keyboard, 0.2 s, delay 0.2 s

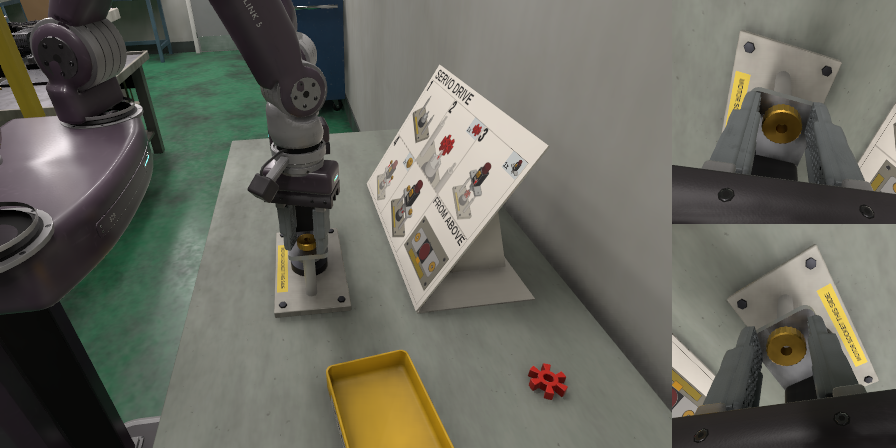R -57 370 517, -1 100 -1, -97 0 24, 38. L -72 371 673, -1 100 0, 98 1 21, 38. Base. Camera 489, -2 55 83, 100 4 0

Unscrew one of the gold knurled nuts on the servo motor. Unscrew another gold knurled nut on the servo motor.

R> d2 s1 q20 x38 L> d1 s2 k1 e21 x38
